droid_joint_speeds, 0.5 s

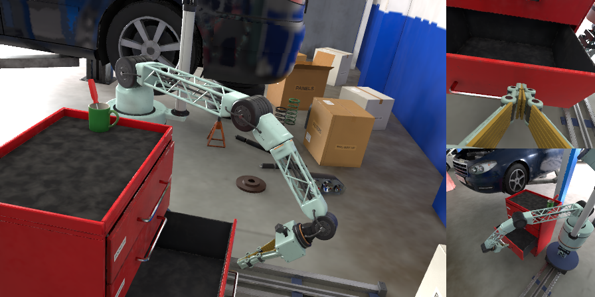R joints -57 85 49 -22 89 -22, 575 612 188, -3 -73 -68, -100 3 0, 0. Torso joints 87. Camera 1754 537 1189, -91 -5 -42, -11 99 13

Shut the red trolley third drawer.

[0.02, -0.03, 0.10, -0.01, -0.07, 0.01, 1.00, 0.000]
